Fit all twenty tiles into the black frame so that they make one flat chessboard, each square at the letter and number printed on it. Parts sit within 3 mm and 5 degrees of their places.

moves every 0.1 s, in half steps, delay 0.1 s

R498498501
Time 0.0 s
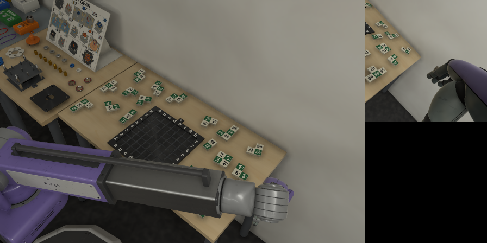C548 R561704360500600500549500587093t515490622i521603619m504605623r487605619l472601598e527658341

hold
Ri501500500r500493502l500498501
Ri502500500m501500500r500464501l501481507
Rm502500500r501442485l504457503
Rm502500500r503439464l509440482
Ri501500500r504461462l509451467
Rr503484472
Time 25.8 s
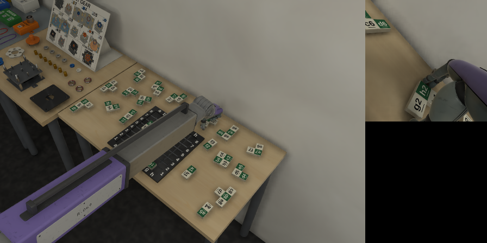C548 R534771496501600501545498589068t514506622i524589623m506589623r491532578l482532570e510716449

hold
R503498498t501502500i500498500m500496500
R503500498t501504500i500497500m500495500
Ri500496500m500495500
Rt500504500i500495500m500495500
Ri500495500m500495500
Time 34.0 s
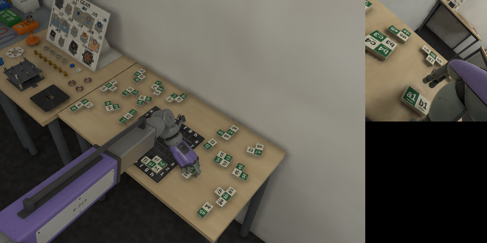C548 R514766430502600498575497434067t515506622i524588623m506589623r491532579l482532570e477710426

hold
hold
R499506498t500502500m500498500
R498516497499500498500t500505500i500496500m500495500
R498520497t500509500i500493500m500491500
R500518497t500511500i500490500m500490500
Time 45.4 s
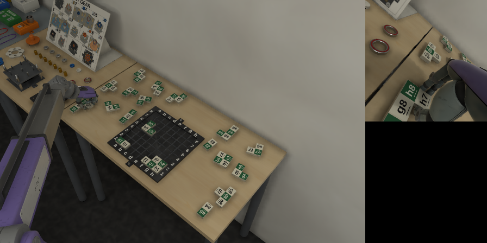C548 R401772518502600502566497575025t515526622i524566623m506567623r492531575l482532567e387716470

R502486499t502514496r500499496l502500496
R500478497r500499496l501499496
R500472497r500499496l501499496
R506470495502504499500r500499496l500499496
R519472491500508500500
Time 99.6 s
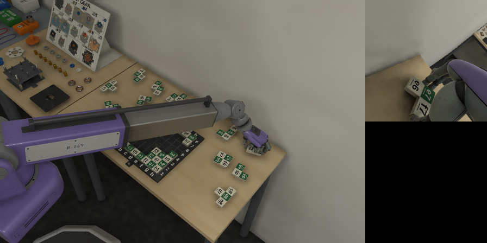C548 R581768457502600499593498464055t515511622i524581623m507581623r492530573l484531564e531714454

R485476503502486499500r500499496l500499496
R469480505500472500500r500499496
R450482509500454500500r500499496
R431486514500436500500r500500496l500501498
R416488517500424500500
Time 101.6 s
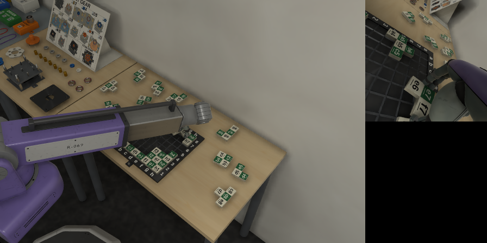C548 R504763476501600502443498582055t515512622i524581623m507581623r492528564l483531557e501707442

R462508508500462503500
R480506503500480503500
hold
hold
Rt502513498
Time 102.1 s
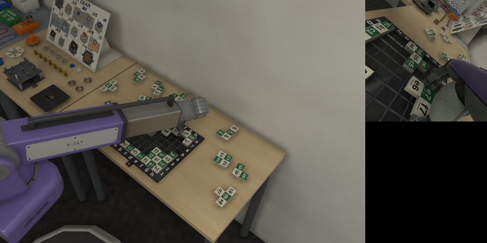C548 R497765477499600502425498566055t515512622i524581623m507581623r492528564l483531557e500709449

hold
R498502501
R498510501497500502500
R498518501
R500520500
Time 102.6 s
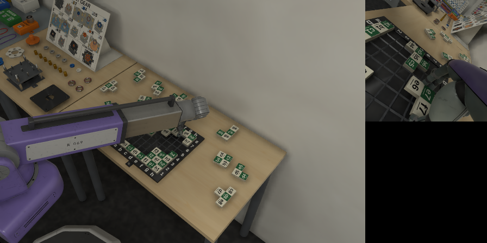C548 R497766478498600500425498566055t516512622i524581623m507581623r492528564l483531557e500710450

R499516498
R499510498
R500506500t500513498
hold
hold
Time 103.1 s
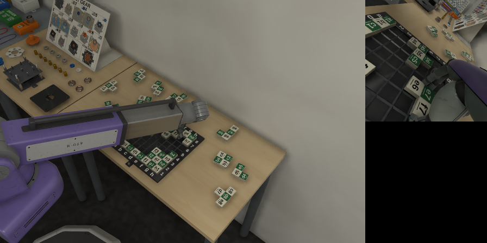C548 R497770478497600500425498566055t516512622i524581623m507581623r492528564l483531557e500714450

hold
R499500498t500506499i499496500m500496500r500500499
R499500496500498500500t501500500i500501500m500499500r500500501
R500500497t500499500m500501500r499500500
Rt500499500r500500499
R499500498t500499500i500501500m500501500r500500499
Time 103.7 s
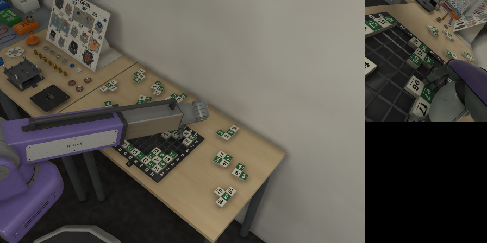C548 R497770478497600500424498565058t516510623i524583623m507583623r492528565l483531557e501714450

Rt500499500m500501500
R499496498t500495500i500505500m500505500r500500501
R500490500t499495500i500506500m500506500r499501506l500500502
R500484500t499497500l499500509
R499482498l499500507
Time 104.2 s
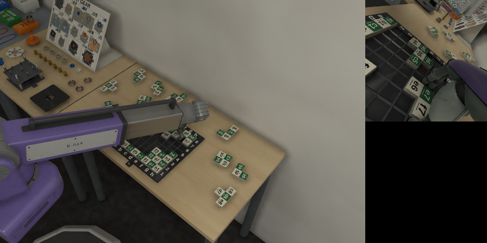C548 R497769478497600500424498565069t516505623i524589623m507589623r492529569l483531560e500712450

R499480498r500502507l500501506
R502478499500502500500r500502506
R510480493500508500500l500501502
R521484485500518500500m499500500r499501503l500501505
R543486471500534500500
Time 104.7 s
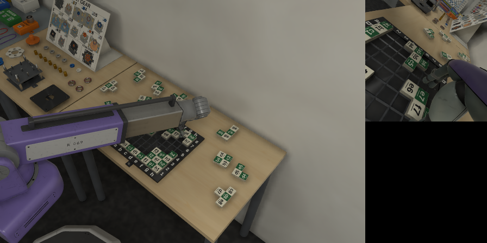C548 R498764477498600500427498568069t515505623i524589623m507589623r492531577l482532566e501709449

R567486456502552499500r500500501l500501504
R586488445502566499500
R594492439502574499500
R600496437499578498500
R600500437499580498500
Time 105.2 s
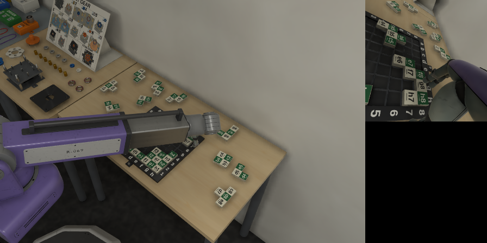C548 R518762464498600502473497596069t515505623i524589623m506589623r491531579l482532570e507707431

R600504437500580497500
R599508435499578496500
R589512442499570496500
R575514453499560496500
R552514467498544497500
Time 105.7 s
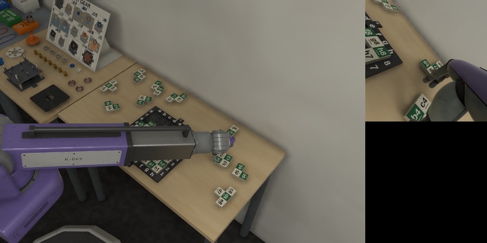C548 R546764447500600502544498590069t515505623i524589623m506589623r491531579l482532570e513709414

R530512480499526498500
R513506491499512498500
hold
hold
hold
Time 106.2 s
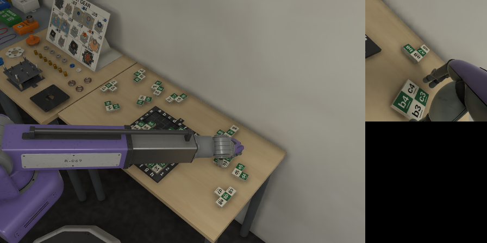C548 R550766444501600502555498584069t515505623i524589623m506589623r491531579l482532570e514710413

hold
R498508501
R498518501
R498522501
R500518500500500497500
R500512500
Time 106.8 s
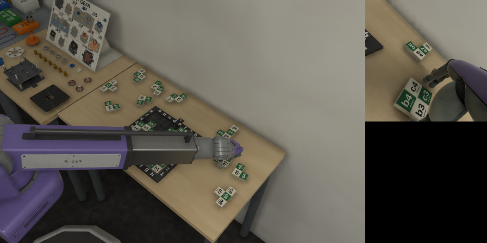C548 R550769445501600502555498584069t515505623i524589623m506589623r491531579l482532570e514713413

R500508500
R498504501
hold
Rt500501499
R499500498
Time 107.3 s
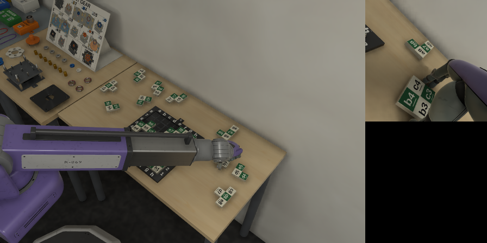C548 R550772445502600502555498584068t515506622i524589623m506589623r491531579l482532570e513715413

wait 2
Rt500502500i500498500m500497500
Rt500503500i500497500m500495500
Rt500503500i500496500
Rt500504500i500495500m500495500
Ri500494500m500495500
Rt500503501i500495500m500495500
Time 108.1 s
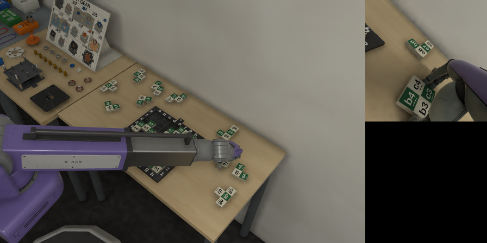C548 R550772445502600502555498584061t515509622i524585623m506584623r491531579l482532570e513715413

Rt500499500i500495500m500498500
Rt500503500i499499500r500500499
Rt500509499i499497500m500497499r500499496l501499498
Rt501514499i499495500m500494499l501499496
R500496500t500512499r500499496
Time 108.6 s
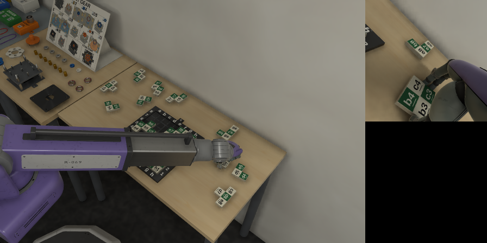C548 R550772444502600502555498584056t515511622i524582623m506582623r492531576l483532568e513715413

R500488500t500512499i500491500m500491499r500499496l502499496
R498478501r500499496l501500496
R498472501t500513498i500492500r500499496l501500496
R494472502500502500500i499493500m500493499r500499496l501499496
R482474503500508500500r500499496l501500496
